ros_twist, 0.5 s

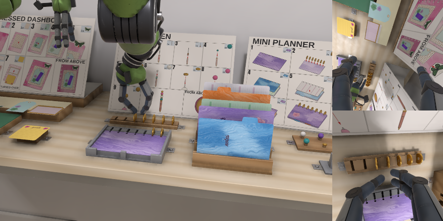R 582 -56 63, 11 -17 -98, 15 -97 19, 12, tips 0 -15 145, 12 14 147, -12 14 147. L 636 218 246, 0 -9 -100, 93 36 -3, 126, tips 0 75 145, 12 -74 147, -12 -74 147. Base. Camera -339 -434 434, 89 28 -35, 31 -95 3

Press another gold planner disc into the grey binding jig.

right_twist: {linear: {x: 0.022, y: 0.025, z: 0.000}, angular: {x: 0.02, y: 0.00, z: -0.01}}
right_gripper: {position: 0.012}
right_thumb: {thumb_x: 0.000, thumb_y: -0.002, thumb_z: 0.000}
right_index: {index_x: 0.000, index_y: 0.000, index_z: 0.000}
right_middle: {middle_x: 0.000, middle_y: 0.000, middle_z: 0.000}
left_twist: {linear: {x: 0.000, y: 0.001, z: 0.000}, angular: {x: 0.00, y: 0.00, z: 0.00}}
left_gripper: {position: 0.126}
left_thumb: {thumb_x: 0.000, thumb_y: 0.000, thumb_z: 0.000}
left_index: {index_x: 0.000, index_y: 0.000, index_z: 0.000}
left_middle: {middle_x: 0.000, middle_y: 0.000, middle_z: 0.000}
cmd_vel: {linear: {x: 0.000, y: 0.000}, angular: {z: 0.000}}
